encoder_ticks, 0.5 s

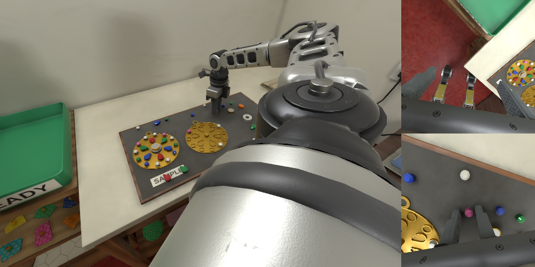R joints 80 90 -103 75 96 -68 -17, 317 -615 807, 0 0 -100, 0 -100 0, 26. L joints 110 6 -86 70 -73 102 -114, 462 -12 1089, 0 0 -100, 0 -100 0, 110. Torso joints 377. Base. Head -60 45. Camera 81 -70 1252, 35 -61 -71, -87 -50 0
2958,3075,874,2901,3144,1278,1859,26,3297,2121,1065,2842,1215,3208,749,110,377,0,0,2048,1366,2561

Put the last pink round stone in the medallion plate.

2958,3075,874,2899,3145,1278,1858,0,3297,2121,1065,2842,1215,3208,749,110,377,0,0,2048,1366,2561
